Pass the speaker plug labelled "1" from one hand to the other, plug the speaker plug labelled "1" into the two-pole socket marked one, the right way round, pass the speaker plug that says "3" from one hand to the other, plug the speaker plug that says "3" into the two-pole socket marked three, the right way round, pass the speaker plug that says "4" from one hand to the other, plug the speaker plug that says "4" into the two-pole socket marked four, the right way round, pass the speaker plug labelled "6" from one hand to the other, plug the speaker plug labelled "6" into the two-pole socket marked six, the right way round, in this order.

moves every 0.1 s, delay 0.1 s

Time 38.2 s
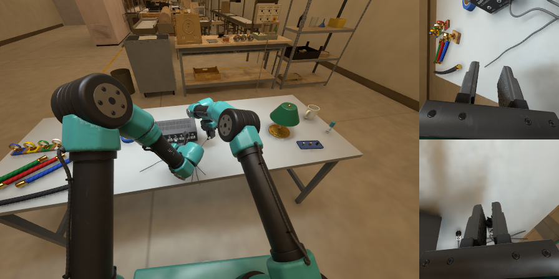C544 R502660425521595477573469439012 L449648380429548552555584498031

R494484463489508489500 L529501476504513511500
R493483462489509489500 L530502477505513512500
R493483463489509488500 L529500486505513511500
R492484463488508488500 L528499495504513511500
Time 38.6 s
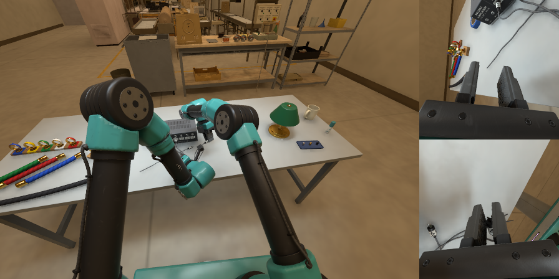C544 R499652407533584457556446437012 L463648371436530571537593495031

R493484465489508489500 L527498502504513511500
R494485468490507490500 L528498506504514512500
R496490478493505494500 L527497508504513512500
R497495487495503496500 L528497508505513511500
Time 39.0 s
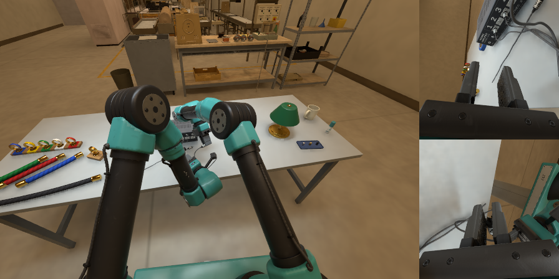C544 R497647396538574445544433440012 L474647373446516582521598494031

R499498494 L529497508505514511500
L527497508504513511500
L524498512504512510500
L518499517503509508500
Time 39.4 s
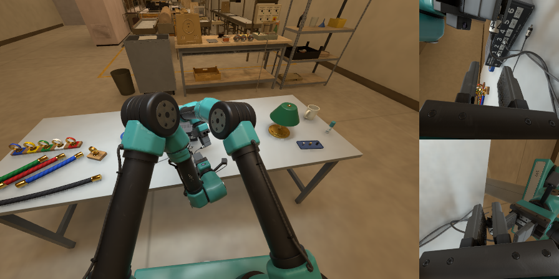C544 R497646394539572443542431441012 L486645377461503592504600498031

L510499518502506505500
L503499515
L500500509
hold
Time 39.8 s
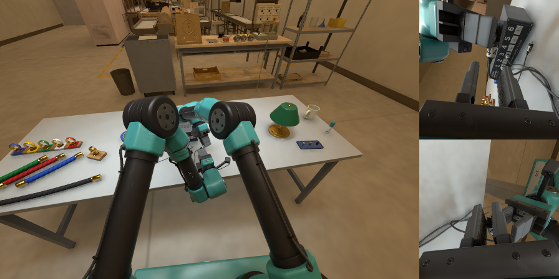C544 R497646394539572443542431441012 L488645383466500594500600500031

hold
hold
L498500505
L496500511499500500500
L496500516
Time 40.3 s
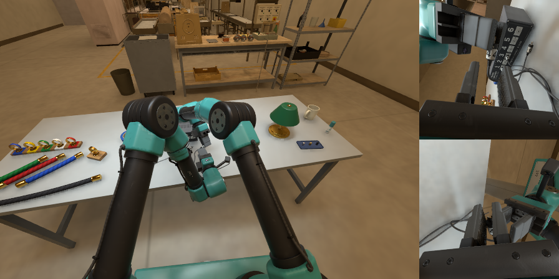C544 R497646394539572443542431441012 L488645384466500594500600500031

L496500517
L497500512
L498500507
L499500503
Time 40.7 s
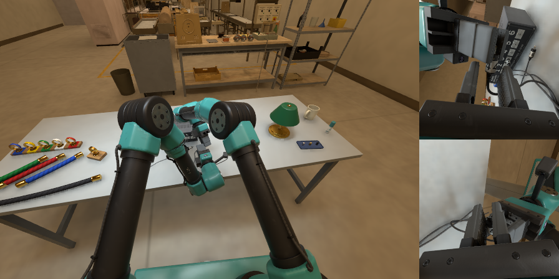C544 R497646394539572443542431441012 L486645391466501594500600499031

hold
hold
L500500500499499500470
hold
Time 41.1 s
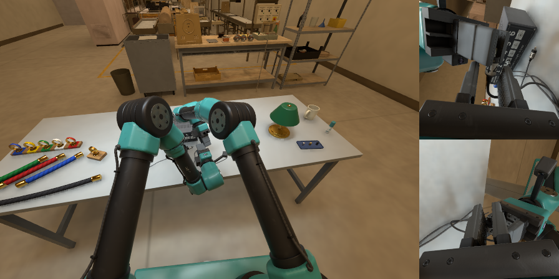C544 R497646394539572443542431441012 L486645391466501594500600499030

L501500500500500500500
L500500500
hold
hold
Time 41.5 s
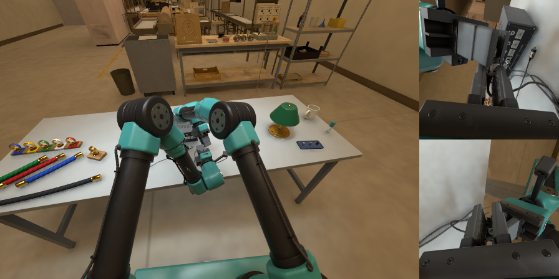C544 R497646394539572443542431441012 L486645391465501594500600499013

hold
hold
R500500500500500500510
R500500500500500500508
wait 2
